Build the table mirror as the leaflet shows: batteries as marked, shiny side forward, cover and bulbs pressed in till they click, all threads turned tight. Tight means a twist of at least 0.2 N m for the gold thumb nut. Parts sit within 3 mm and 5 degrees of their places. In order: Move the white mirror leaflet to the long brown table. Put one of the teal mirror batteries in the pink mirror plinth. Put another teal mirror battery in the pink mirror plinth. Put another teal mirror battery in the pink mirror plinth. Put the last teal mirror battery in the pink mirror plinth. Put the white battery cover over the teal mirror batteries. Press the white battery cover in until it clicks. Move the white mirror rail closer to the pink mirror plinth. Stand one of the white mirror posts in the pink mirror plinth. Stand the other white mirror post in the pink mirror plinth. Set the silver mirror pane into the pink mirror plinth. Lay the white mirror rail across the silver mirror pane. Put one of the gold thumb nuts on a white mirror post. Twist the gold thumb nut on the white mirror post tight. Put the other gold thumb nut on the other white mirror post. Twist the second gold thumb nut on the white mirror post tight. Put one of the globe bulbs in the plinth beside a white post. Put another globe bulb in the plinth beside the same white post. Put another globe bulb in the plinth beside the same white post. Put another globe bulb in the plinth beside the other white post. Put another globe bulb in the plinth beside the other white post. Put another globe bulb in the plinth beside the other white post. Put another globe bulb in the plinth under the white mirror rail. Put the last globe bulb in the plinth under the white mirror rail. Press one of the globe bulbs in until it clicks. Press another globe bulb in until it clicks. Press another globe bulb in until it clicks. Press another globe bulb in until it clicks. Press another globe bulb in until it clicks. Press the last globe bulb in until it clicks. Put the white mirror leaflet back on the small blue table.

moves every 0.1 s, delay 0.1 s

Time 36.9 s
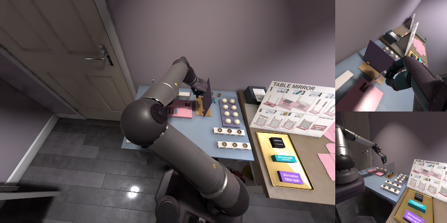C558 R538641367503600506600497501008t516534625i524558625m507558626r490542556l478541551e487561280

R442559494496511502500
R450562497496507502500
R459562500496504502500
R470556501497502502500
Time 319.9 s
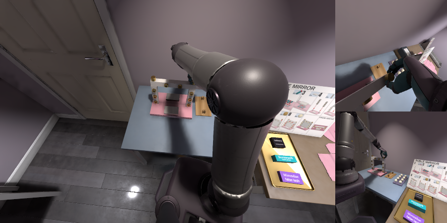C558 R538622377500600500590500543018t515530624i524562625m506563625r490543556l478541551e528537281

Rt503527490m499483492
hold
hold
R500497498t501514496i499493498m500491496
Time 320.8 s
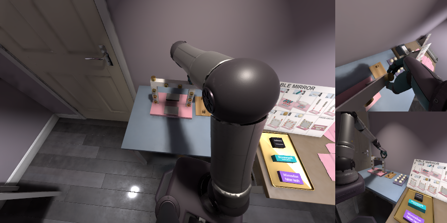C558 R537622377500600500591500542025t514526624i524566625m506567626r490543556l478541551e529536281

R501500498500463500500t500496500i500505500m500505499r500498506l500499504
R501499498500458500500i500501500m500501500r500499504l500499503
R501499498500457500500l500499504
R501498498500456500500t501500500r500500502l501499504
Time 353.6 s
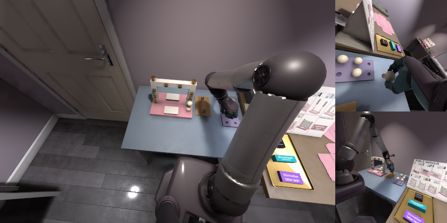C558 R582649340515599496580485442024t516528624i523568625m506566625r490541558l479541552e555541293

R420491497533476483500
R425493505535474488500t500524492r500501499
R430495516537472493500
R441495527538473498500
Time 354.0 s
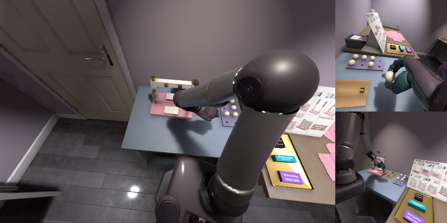C558 R553645341531585543591486462024t516528624i523568625m506566625r490542556l478542551e538536285

R452496538536475503500
R467497542529480505500
R482498541519487504500
R493499531510494503500
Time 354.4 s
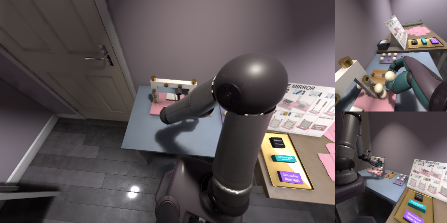C558 R537643355513562577599497485024t515528624i523568625m506566625r490542556l478542551e532539288

R500498519
R502499508502499501500
hold
hold
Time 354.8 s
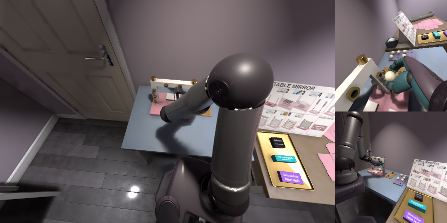C558 R535643361509557581599500489024t515528624i523568625m506566625r490542556l478542551e532540290

R501499499
hold
hold
R501499498
hold
R501499498
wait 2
R501499500
R501500502
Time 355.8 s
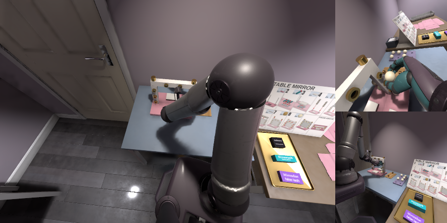C558 R536643361509557582599500489024t515528624i523568625m506566625r490542556l478542551e532540289

R501501504
R501501505
R502501505500501500500
R502500505
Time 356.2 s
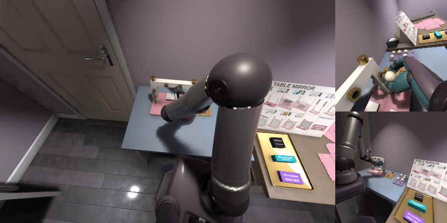C558 R536643363509557582599500489024t515528624i523568625m506566625r490542556l478542551e532540291

R502500505
R501499505
R501499504t500523492r500501499
hold
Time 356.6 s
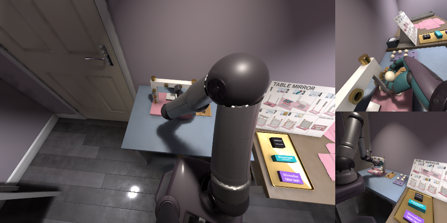C558 R536644365510557581599500488024t515528624i523568625m506566625r490542556l478542551e532541292

hold
hold
Rt500518495i499490498m500491497
R501499500t500506499i500497499m500497499
Rt500499500i500501500m500501500
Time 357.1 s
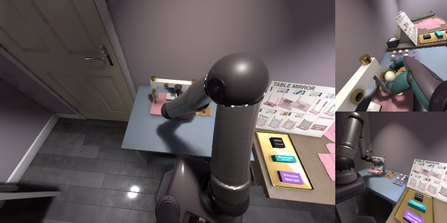C558 R536644365510557581599500488025t515527624i523568625m506566625r490543556l478542551e532541292

Rt500497500i500503500m500503500
Rt500496500i500505500m500505500
Rt501488500i500513500m500513500r500498504l500499501
Ri500509500m500511500l501498505
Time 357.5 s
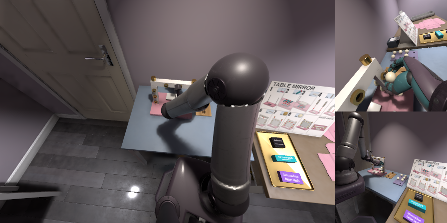C558 R536643366510557581599500488037t515521624i523574625m506573625r490542556l478541551e532541292

Rt500493500i500505500m501507500r500498507l500499504
Rt500498500l500499503
R499496493r500500504l500500502
R498489484r500500502
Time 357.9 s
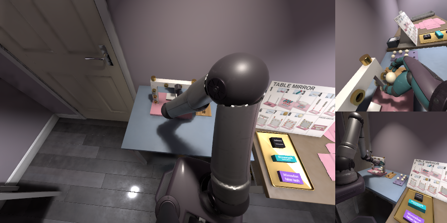C558 R536643365510557581599500488050t515514624i523579625m506580625r490540563l478540556e532541291

R498482475499498499500t500505500i500499500m500499500r500500503l501499504
R499479470495495498500t501513499i500495500m500495499r500500501l501500501
R502480471489489495500t500505500i500498500m500498500r500500501l500500502
R506484477481483492500t501512498i500493500m500493499r500500498l500500499
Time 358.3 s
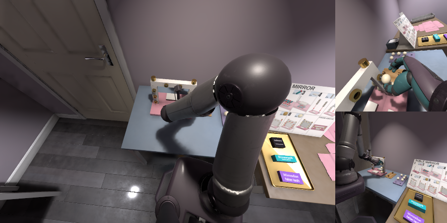C558 R536638357507561579600497493038t516523624i523576625m506576625r490540565l479539558e535535282

R512490483476478489500t499494500i501500500m500500501r500500501l500500501
R518495488474476485500
R529501494474474482500t499492501i500503500
R541507500473473479500m500501500
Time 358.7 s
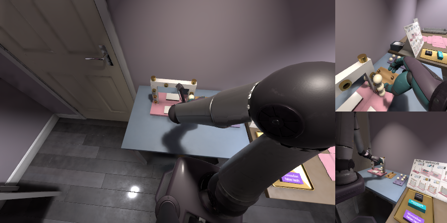C558 R540636352500580560596484522043t515518624i524576625m506576626r490540566l479539559e542530269

R553512507472472477500
R561516513472473477500
R563519516472476478500
R561520517473479479500
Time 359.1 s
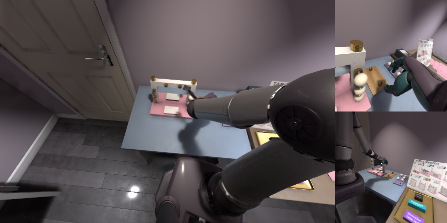C558 R559642355508594532579474556044t515517624i523576625m506576625r490540566l479539559e546530269

R557520517473482480500
R554520516474484480500
R553523514473486480500
R552527512471488480500
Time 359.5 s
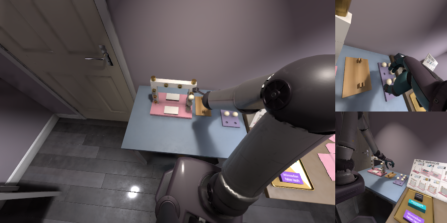C558 R578649359526596506560479577044t515517624i523576625m506576625r490540566l479539559e550534280

R550533509470491480500
R546539505470495482500
R538540500476498486500e504533550
R527537497484500491500
